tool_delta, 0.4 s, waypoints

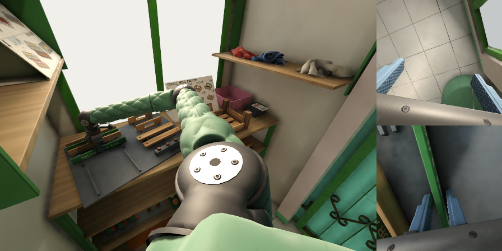R -500 628 673, 0 100 0, 66 0 -75, 23. L -524 607 -407, -11 98 -14, 7 15 99, 110. Base. Head -72 34. Camera 658, 0 56 83, 100 -1 0

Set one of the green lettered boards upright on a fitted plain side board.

R500500500500500500477 L500500500 B500500500
